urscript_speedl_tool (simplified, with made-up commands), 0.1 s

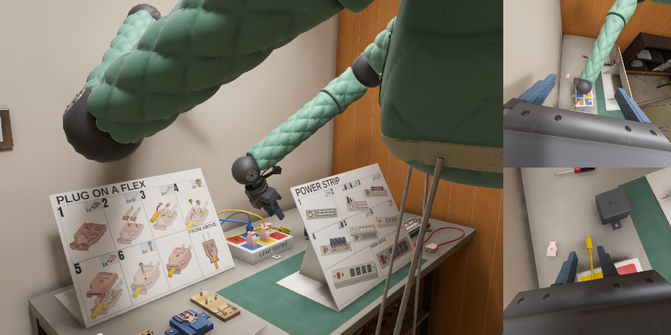R 79 434 1285, 46 80 39, 64 0 -77, 38. L -128 -11 1157, 66 62 42, 55 -2 -83, 110. Base. Camera 517, 0 21 98, 100 0 0

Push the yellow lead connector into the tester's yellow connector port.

right: speedl(in_tool([-0.018, 0.010, 0.087, 0.01, 0.17, 0.01]), a=5)
right: rq_move(203)
left: speedl(in_tool([0.000, 0.000, 0.000, 0.00, 0.00, 0.00]), a=5)
left: rq_move(0)
set_base([0.000, 0.000, 0.00])
